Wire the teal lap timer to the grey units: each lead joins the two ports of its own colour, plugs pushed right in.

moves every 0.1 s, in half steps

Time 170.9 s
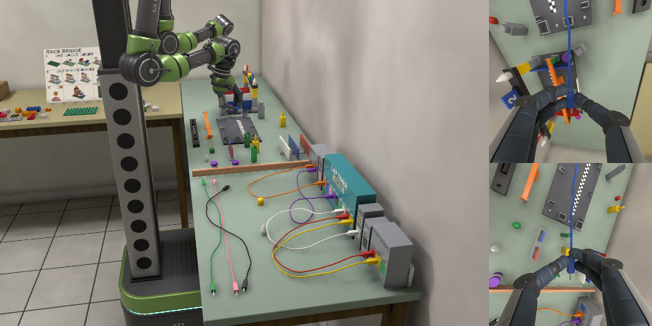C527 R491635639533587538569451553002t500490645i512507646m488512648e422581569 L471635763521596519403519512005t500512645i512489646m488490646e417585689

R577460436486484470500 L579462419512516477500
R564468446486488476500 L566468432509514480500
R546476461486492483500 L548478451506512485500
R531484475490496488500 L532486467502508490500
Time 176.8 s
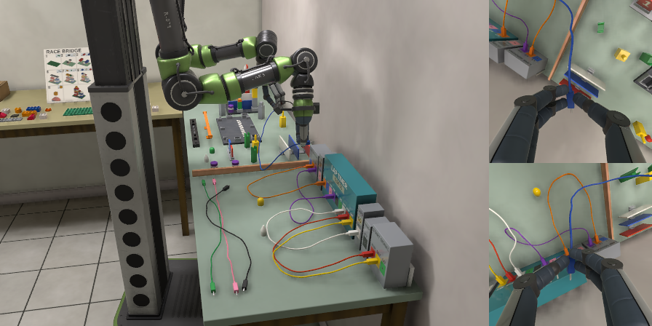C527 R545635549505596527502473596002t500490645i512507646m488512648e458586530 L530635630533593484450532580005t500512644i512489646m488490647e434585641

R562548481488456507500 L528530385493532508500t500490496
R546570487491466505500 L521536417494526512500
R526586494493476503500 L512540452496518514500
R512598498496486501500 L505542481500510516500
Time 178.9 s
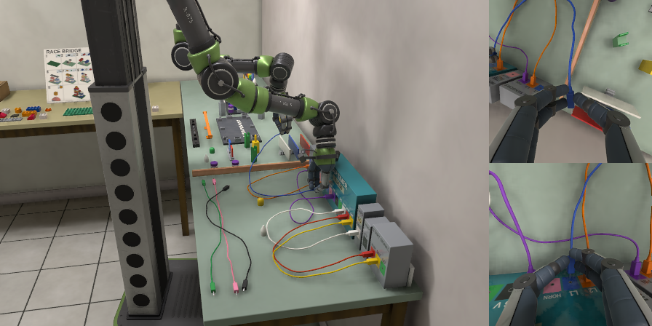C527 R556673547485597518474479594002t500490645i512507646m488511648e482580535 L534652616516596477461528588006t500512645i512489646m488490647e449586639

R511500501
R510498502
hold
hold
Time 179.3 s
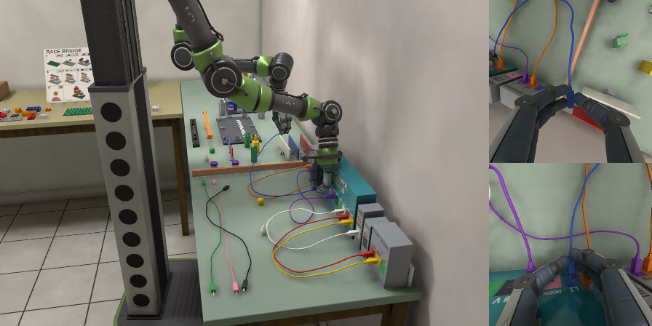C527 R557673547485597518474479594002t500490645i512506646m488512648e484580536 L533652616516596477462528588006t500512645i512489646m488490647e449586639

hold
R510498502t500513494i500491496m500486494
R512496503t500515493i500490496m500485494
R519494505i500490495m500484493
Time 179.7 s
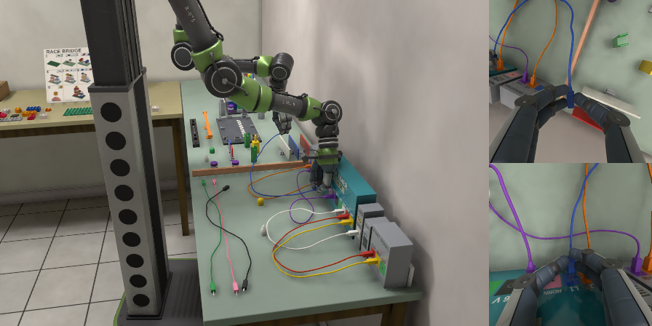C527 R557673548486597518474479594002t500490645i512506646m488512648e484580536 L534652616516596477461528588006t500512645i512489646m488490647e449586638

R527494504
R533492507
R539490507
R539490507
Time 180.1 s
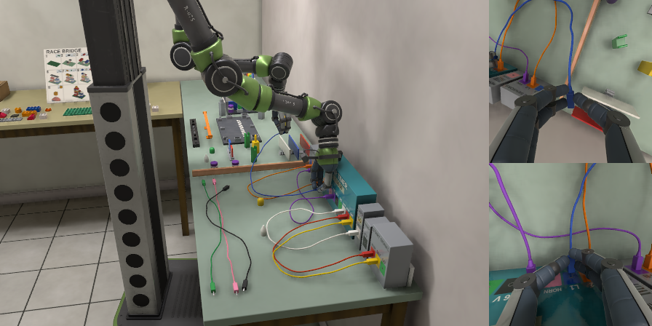C527 R558673548487598518475479594002t500490645i512506646m488512648e485579536 L533651616516596477462528588006t500512645i512489646m488490647e449586638

R542488507
hold
hold
R533490507
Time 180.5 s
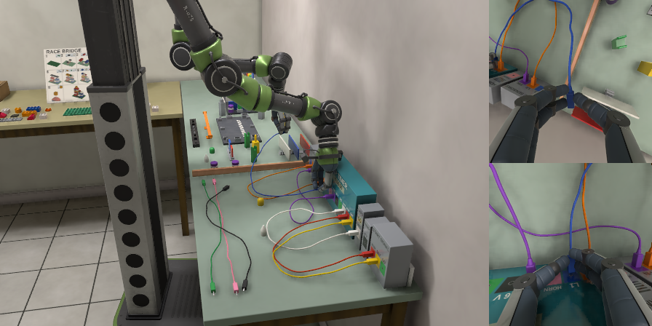C527 R559673548489598519476479595002t500490645i512506645m488512648e485579536 L533651616517596477462528588006t500512645i512489646m488490647e449586638

R527490504
R518492503
R511494501
R507494502
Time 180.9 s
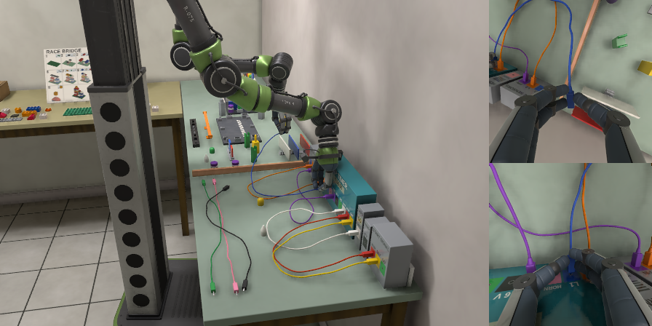C527 R559673548489598519475479595002t500490645i512506645m488512648e484580536 L533651616516596477461528588006t500512645i512489646m488490647e449586638

R504496502
R504496502
hold
hold
hold
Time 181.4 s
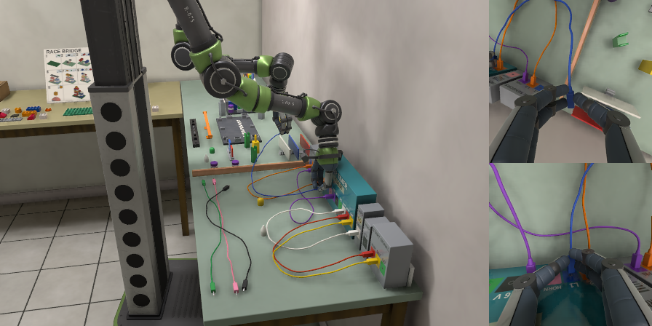C527 R558673548489598519475479594002t500490645i512506645m488512648e483580536 L534652616516596477461528588006t500512645i512489646m488490647e449586638

R510496502t500518491i500487495m500482492
R514494504i500487494m500481491
R521494504
R528492506
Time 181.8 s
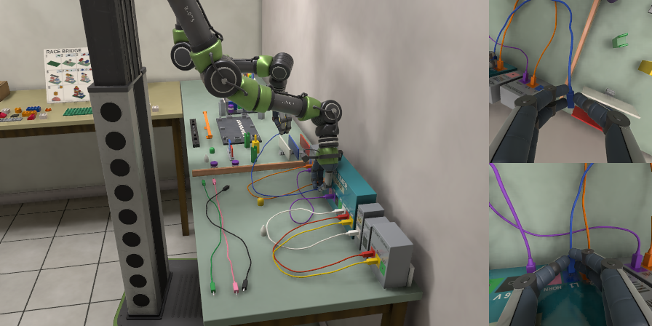C527 R558673548488598518475479595001t500491645i512506646m488512648e484580536 L533651616516596477462528588006t500512645i512489646m488490647e449586638

R536492507t500518490
R542490507
R545490508
R545490508
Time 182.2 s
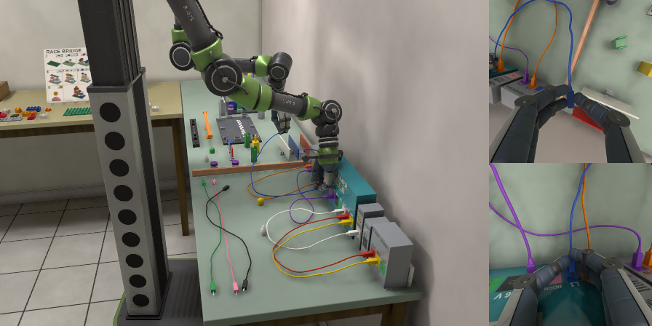C527 R559673548489598518476480595001t500491644i512506646m488512648e486579536 L533651616517596477462528588006t500512645i512489646m488490647e449586638

R545486508
R545484508
R544484511
R543488512
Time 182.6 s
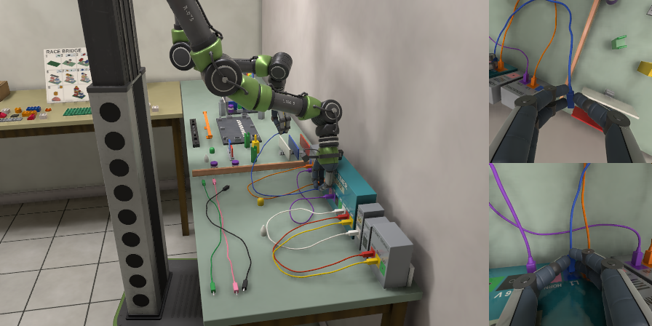C527 R559672548490598518476480595000t500492644i512506646m488512648e486579536 L533651616517596477462528588006t500512645i512489646m488490647e449586638

R543494512
R536504510t500514494i500487494m500485493
R536506507t500510496i500490496m500490496
R537506504t500506498i500494497m500493497
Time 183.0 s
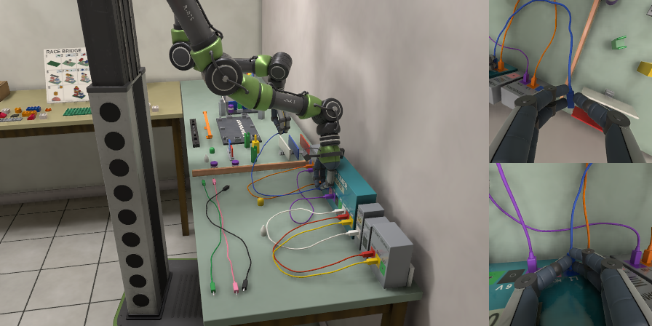C527 R560671548490598518474480594000t500494643i512507646m488509646e486579536 L532651616517596477462528588006t500512645i512489646m488490647e449586638

R537502501t500501500i500497498m500496499
R535498502
R535498505
R533500509
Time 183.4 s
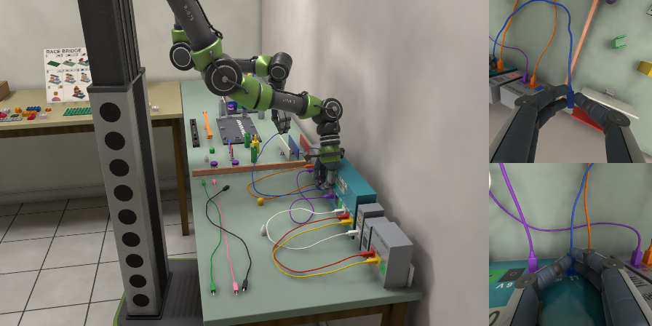C527 R560671548490598517472481594000t500494643i512508646m488510647e486579536 L533651616517596477462528588006t500512645i512489646m488490647e450586638

R527500509
R522500508i500496499
R512502506
R502504503
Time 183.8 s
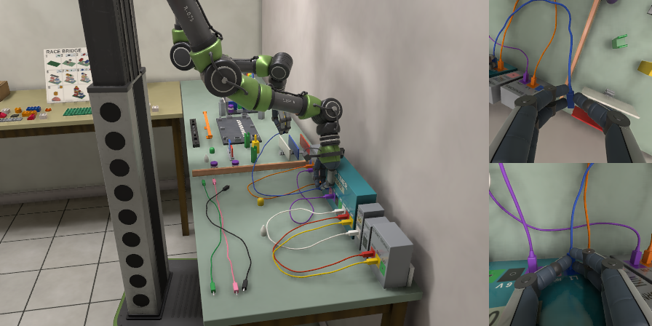C527 R560671548490598517472481594000t500493643i512508646m488509646e485579536 L533651616516596477462528588006t500512645i512489646m488490647e449586638

R496504501
R491506502
R491506502
hold
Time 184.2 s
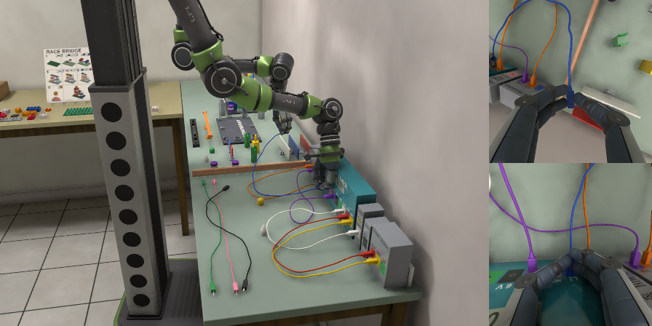C527 R560671548489598518473480594000t500493644i512506646m488508646e484580536 L534652616516596477461528588006t500512645i512489646m488490647e449586639

hold
hold
hold
R496502501i500499500m500497499 L502504493500504500500
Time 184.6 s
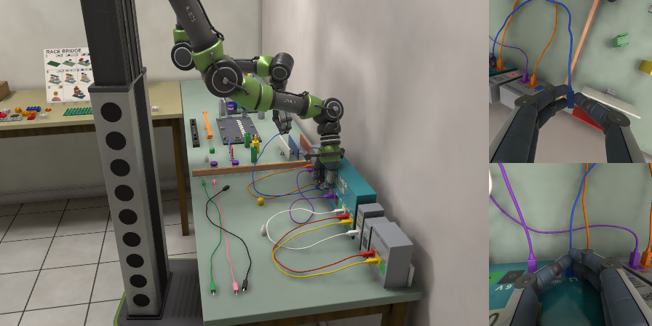C527 R560671548487598517473480594000t500493644i512505646m488508646e485579536 L534652616516596477461528588006t500512645i512489646m488490647e449586638

R496496501t500501500i500500499m500499500 L507508487501506502500
R496482501t500499500i500501500m500501500 L516516469502514503500
R493468495501504504500t500497500i500503500m500502500 L525522454502520503500
R480456472501514502500t500496500i500505501m500504500 L532530438504526505500
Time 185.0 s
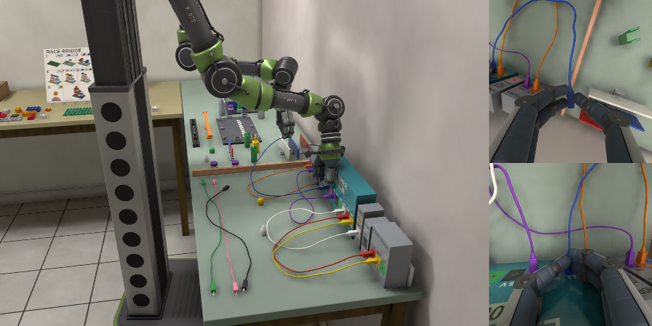C527 R559669548486597518473479594000t500492644i512506645m488509646e484580536 L536654612513596477467526591006t500512645i512489646m488490647e453586637

R462454446502528496500t500495500i500505500m500505500 L536536430504530505500
R447460424502538493500t500495501i500507501m500505500 L538540423505534506500
R441464414504542492500t500496501m500504500 L538544423505534506500t500492497i500507497m500508497
R440468412504544492500t500497501i500504500 L532550434505532506500t500491496i500508497m500509497
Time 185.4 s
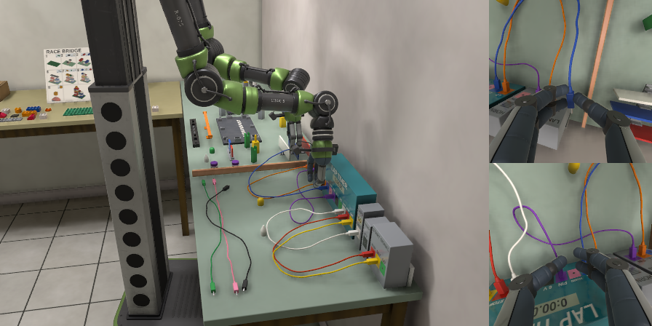C527 R552661536494597522493478597011t500486644i512513646m488515646e472584531 L543662599505597478485523596006t500512645i512489646m488490647e465585631

R441472414504542492500t500498501i500503500 L526554449504530505500t500490495m500510496
R448476426502538493500t500498501 L516554469502524503500t500490496
R456478438501532494500 L509546483501518502500
R468484457499524496500 L502534493501510502500
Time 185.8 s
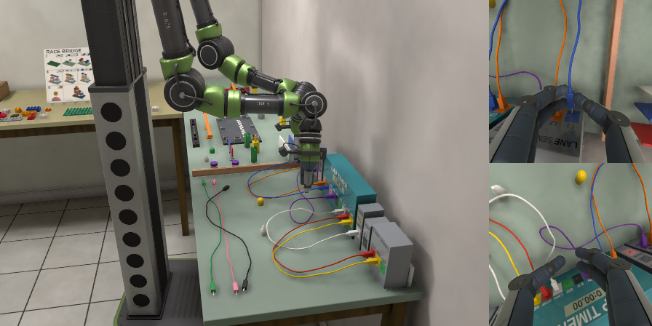C527 R544658523503597524513476596015t500484645i512516646m488515646e460586528 L546670593499598479498521598005t500512644i512489646m488490647e474583626

R478488472500516497500 L499522498500506500500t500492497i500507497m500508497
R486494486 L498512501t500494498i500506498m500507498
hold
Lm500507497
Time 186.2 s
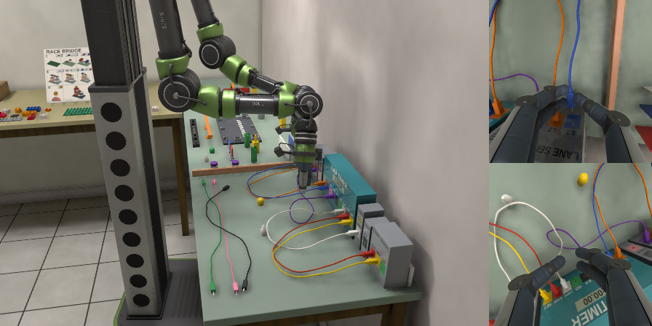C527 R542657521505597524517476595015t500484646i512516646m488515646e457586527 L546673593499598479499521598006t500512645i512489646m488490647e476582625

hold
hold
L502498503
L505498503500500497500
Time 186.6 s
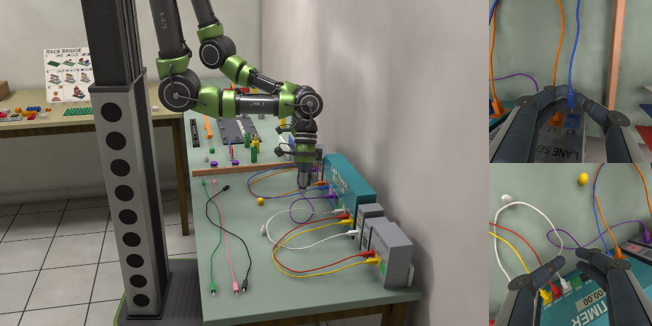C527 R542657521504597524517476595015t500484646i512516646m488515646e457586527 L547673593499598479499521598006t500512645i512489646m488490647e476582625

L512498506
L515498506501502494500
L517498505
L515498503
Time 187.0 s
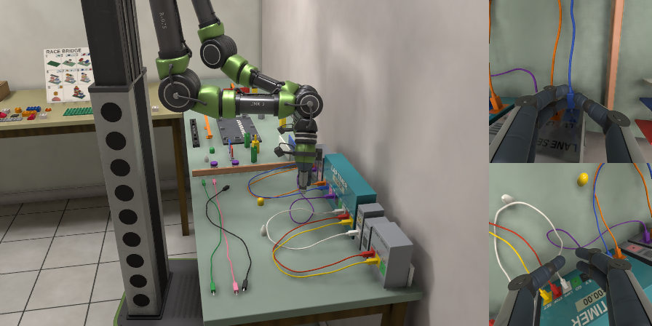C527 R542657521504597524517476595015t500484646i512516646m488515646e457586527 L549673594501598480500520598006t500512645i512489646m488490647e477582625

L512498503
L510498502
Lt500492497m500507497
Lt500491497i500507497m500508497
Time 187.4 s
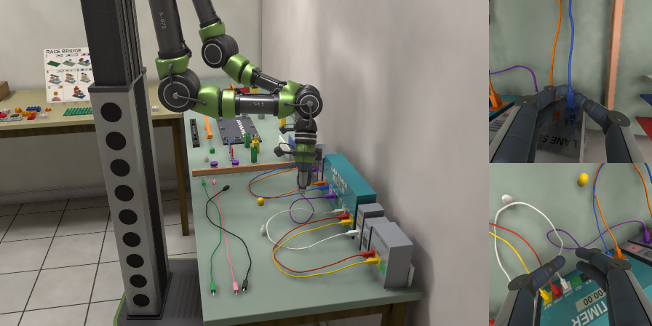C527 R542657521504597524517476595015t500484646i512516646m488515646e457586527 L551672594501598480501520598006t500512645i512489647m488490647e478581624

Lt500490496i500508497m500509497
Li500509496m500510496
Lt500490496
hold
L506498501t500485493i500513495m500514494
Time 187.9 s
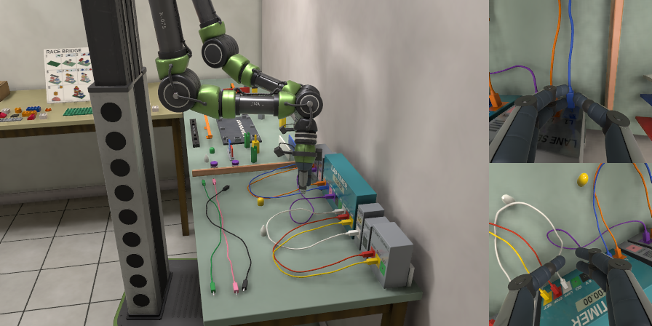C527 R542657521504597524517476595015t500484646i512516646m488515646e457586527 L551672594501598480501520598005t500512645i512489646m488490647e479581624

L510498502t500484492i500514494m500515493
L517498502t500484492
L524496504
L527494504
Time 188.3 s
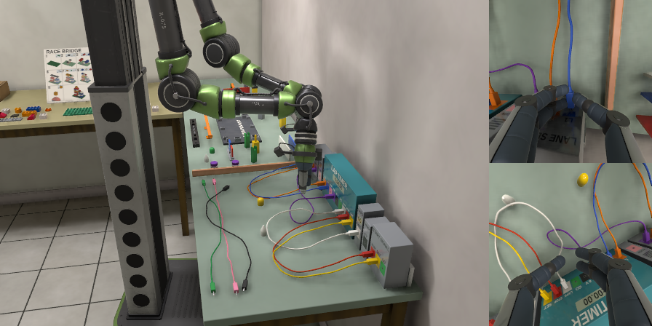C527 R542657521504597524517476595015t500484646i512516646m488515646e457586527 L552673594501598480501520598004t500511644i512489647m488490647e480581624

L532494505
L535494505
L531494503
L531492503
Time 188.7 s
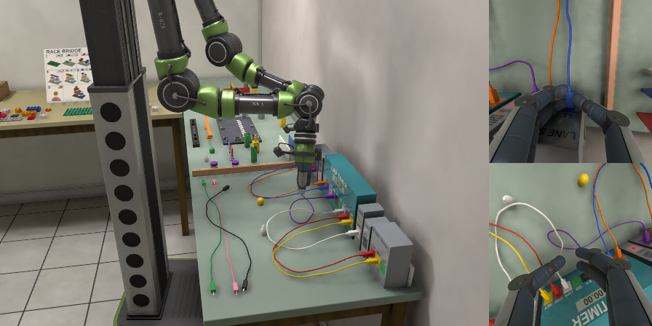C527 R541656520505597524517476595015t500484646i512516646m488515646e457586527 L553673595499598480501520598005t500510644i512488647m488489647e483580623

L531494503499498496500
L528494503
L521494501
L513494500
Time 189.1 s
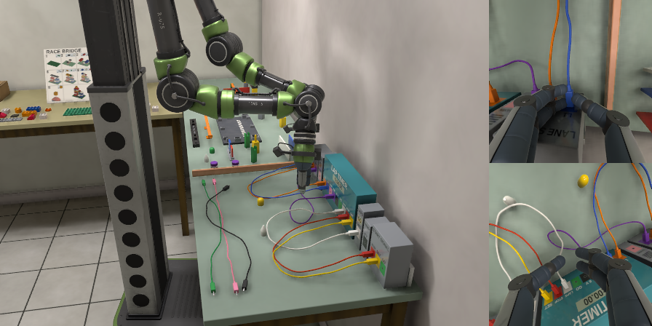C527 R541656520505597524517476595015t500484646i512516646m488515646e457586527 L553672595499598480501520598005t500510643i512487647m488489647e483579623

L502496499
L496498498
L490498498
L490498498
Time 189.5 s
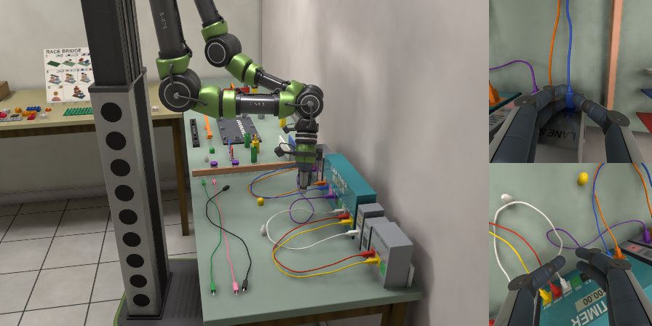C527 R542657521504597524517476595015t500484646i512516646m488515646e457586527 L553673595501598480501520598005t500510644i512488647m488489647e481580623

hold
hold
hold
R493500495500504500500t500495500i500505500m500505500 L493494501t500486494i500513494m500513494
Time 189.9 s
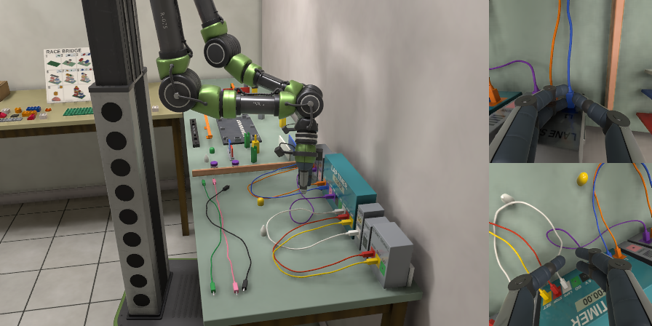C527 R542657521504597524517476595015t500484646i512516646m488515646e457586527 L553672594502598480500520598004t500511644i512489647m488490647e480581624

R489500486498510501500 L493488501t500494498i500506497m500506497
R480502472498518501500 L493478501t500503501i500499499m500498499
R470502460497526502500 L490468498500498500500t500505501i500496500m500495500
R462504446497534505500 L473464491501490502500t500505501i500494501m500494500
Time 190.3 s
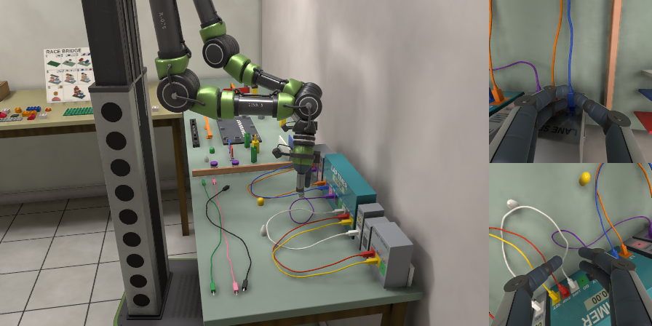C527 R540657517506597523525477594024t500479646i512520646m488520647e456586527 L552670594501598480500520598008t500513645i512489646m488488646e478581624

R458506438495542507500 L451468483502480503500m500496501
R456508433495546507500 L429480475505472503500
R453508432495546507500 L417488469505466503500
R453506432495546507500 L410494467507464505500
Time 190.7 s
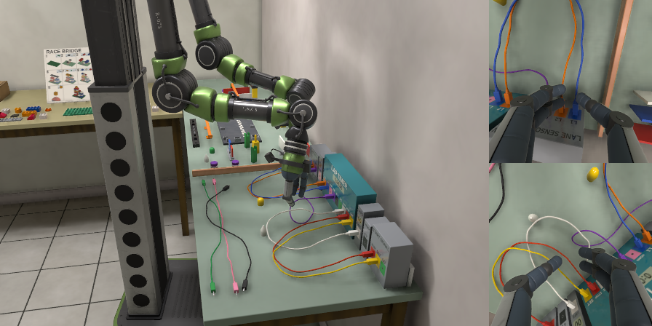C527 R534658507507598519545479587025t500479646i512520646m488520647e454586527 L544666591502598482489519598015t500517645i512485647m488484647e472583625

R453506432495546507500 L407494467507462505500
R453506432493546508500 L408496468504462502500
R453508432493546508500 L409498470499464498500
R453506432493546508500 L411498472493464495500
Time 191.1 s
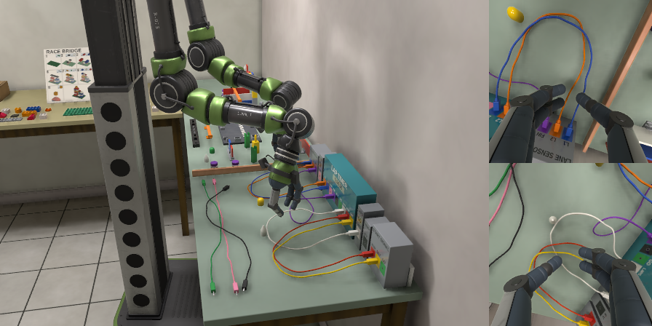C527 R526660494508599514570484570025t500479646i512520646m488520647e453586526 L528665585506599486466515593016t500517645i512484647m488484647e465585627

R453506432495546507500 L412498473489464493500
R453506432495546507500 L411496472488464494500
R455506431495546507500 L409496470486464496500
R455506431495546507500 L407496470489464499500
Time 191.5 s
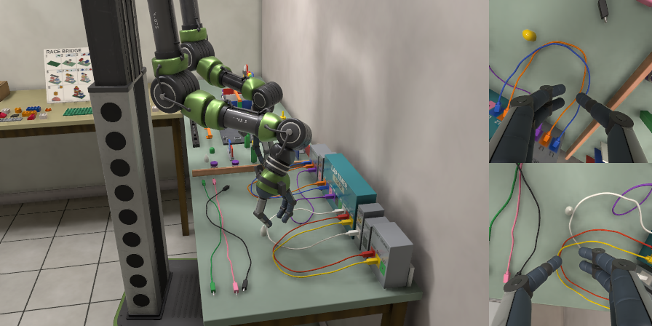C527 R519661483507599510586489550025t500479646i512520646m488520647e454586525 L514665579513597482448522583016t500517645i512484647m488484647e455586634

R455506431496546508500 L407498470490462503500
R455508431496546508500 L407498470493462508500
R453508432493546508500 L408502468496464511500
R455510431493546508500 L414512469503466513500
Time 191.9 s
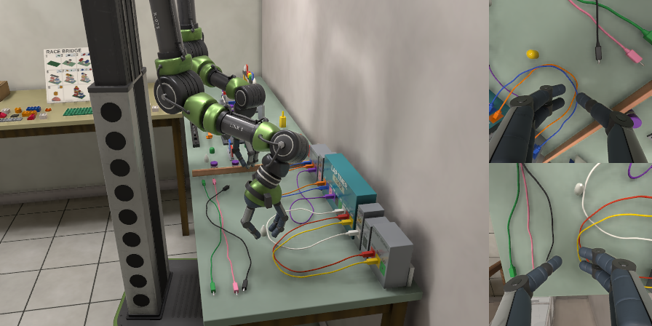C527 R512662471505600506596493525025t500479646i512521646m488520647e458586522 L499665574515597481431524569016t500517645i512484647m488484647e450586639

R452514431493546508500 L419522470508468517500
R454524429495544507500 L430534474515472519500
R455536431495542507500 L442540475519476521500
R460546437495538507500 L455540482521482519500
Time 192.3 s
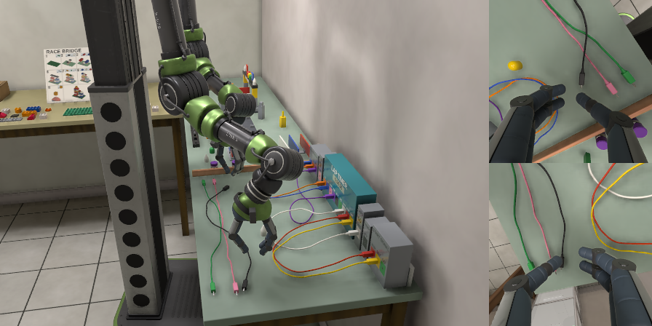C527 R504666459503600502600497500025t500479646i512521646m488520647e462585516 L487669569508599490419513557016t500517645i512484647m488484647e453586635

R466550448497532505500 L466536486518486516500
R474542464497522502500 L477526493514492512500
R483528478497514502500 L485516497
R490514490 L490508500505498503500
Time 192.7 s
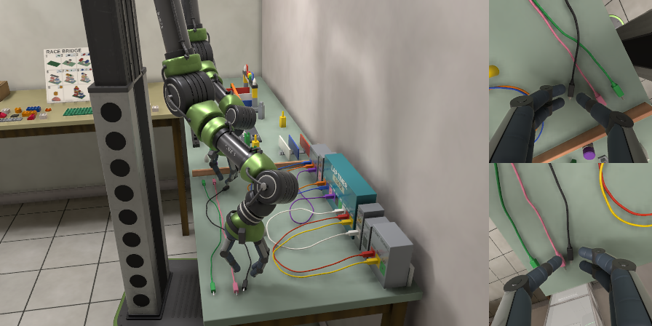C527 R500673452500600500599500486025t500479646i512521646m488520647e465583509 L482674567501600499415502553016t500517645i512484647m488484647e457586628

hold
hold
R498500501
hold
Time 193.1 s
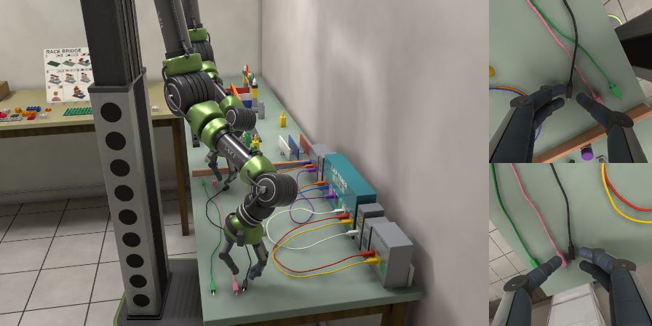C527 R499675451500600499599500484025t500479646i512521646m488520647e466583508 L481675567500600500415500552016t500517645i512484647m488484647e457586627

hold
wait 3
R497496502
L498500504
R497496502
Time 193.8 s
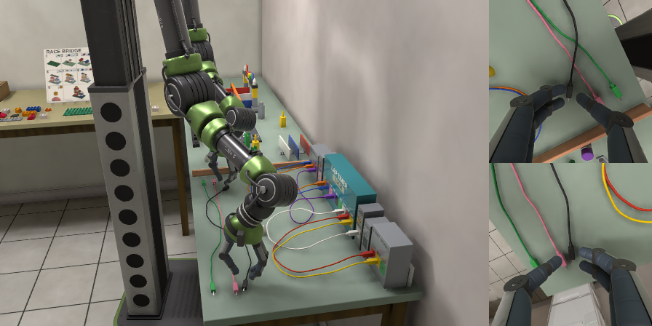C527 R499675451500600499599500484025t500479646i512521646m488520647e466583508 L481675567500600500415500552016t500517645i512484647m488484647e457586627

hold
hold
R503500500501500494500 L498498501
R509502498498498488500
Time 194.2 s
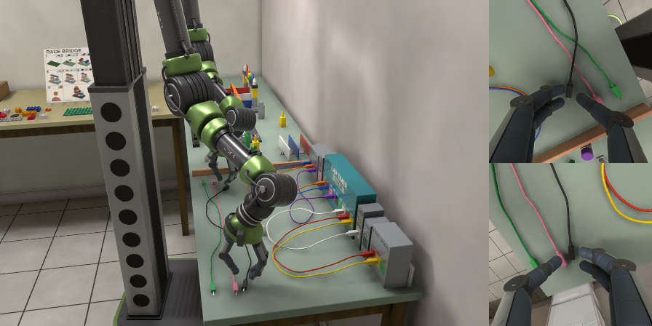C527 R499675451501600500599499484025t500479646i512521646m488520647e466583509 L481675567500600500415500552016t500517645i512484647m488484647e457586627

R513512497499498483500
R515522496498498481500
R510526497
R504524499
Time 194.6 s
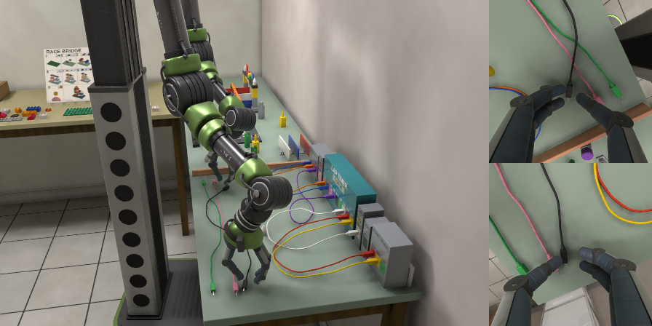C527 R502678450509600499598491485025t500479646i512521646m488520647e465583509 L481675567500600500415500552016t500517645i512484647m488484647e457586627

R500518500
R498510501
R498504501
hold
hold
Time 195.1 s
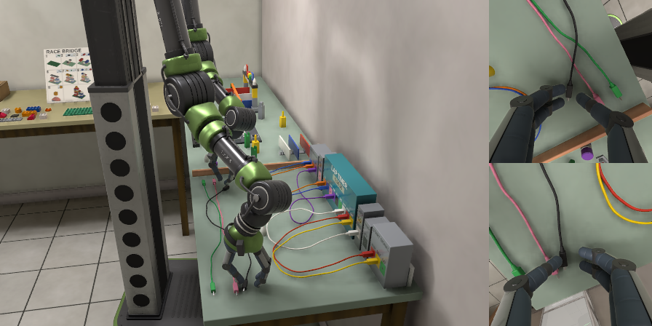C527 R502680450510599499598490485024t500479645i512521646m488520647e466583508 L481675567500600500415500552016t500517645i512484647m488484647e457586627

R503502500
R508502501
R519500498t500499500
R524494498500498500500
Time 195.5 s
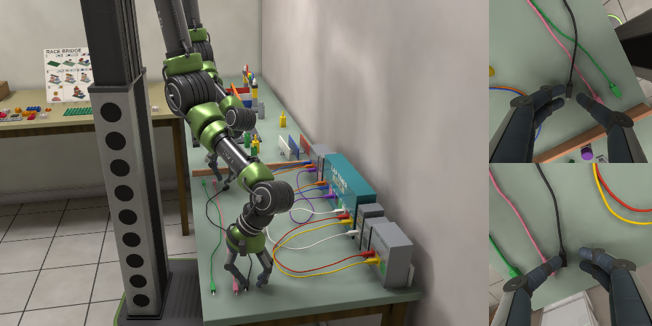C527 R504680449510599499598490485025t500478645i512521646m488520647e467583507 L481675567500600500415500552016t500517645i512484647m488484647e457586627

R514482502501498504500
R496472508502500512500
R485472510503500516500
R482482509503500516500
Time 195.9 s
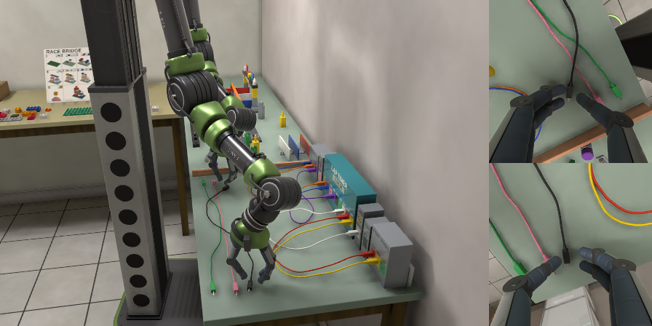C527 R504677450504600500599496486025t500478645i512521646m488520647e468582507 L481675567500600500415500552016t500517645i512484647m488484647e457586627

hold
R493496503
hold
hold
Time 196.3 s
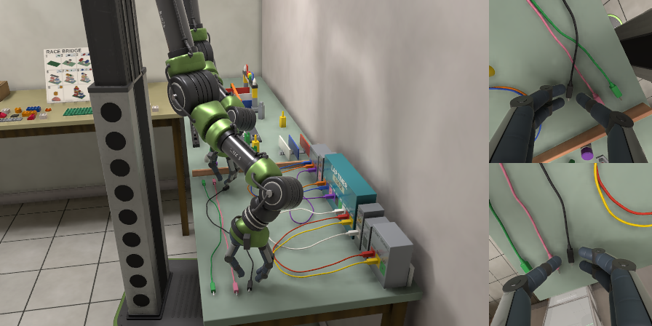C527 R503677451501600500599500486025t500478645i512521646m488520647e469582506 L481675567500600500415500552016t500517645i512484647m488484647e457586627

hold
R498506501498498501500 L500508503t500504500i500496500m500496500
R498514501498496501500 L500518503498502501500t500505500i500495500m500495500
R498520501498494501500 L500528503498504501500t500504500
R497524502 L501534502
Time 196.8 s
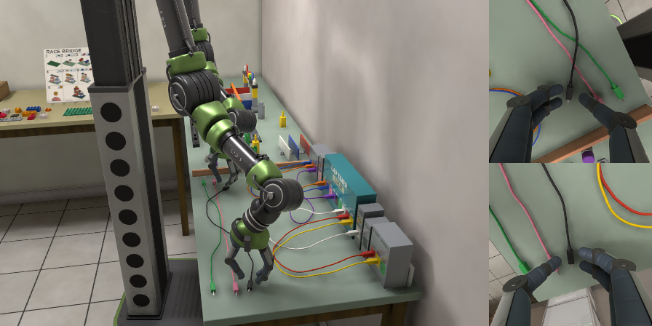C527 R503678450500600500599500487025t500478645i512521646m488520647e470582505 L482677568500600500415500553024t500521645i512480647m488480647e458585626

R498522501500496500500 L501532502
R498520501 L501526502
R498514501 L500518503
R497510502 L497512502
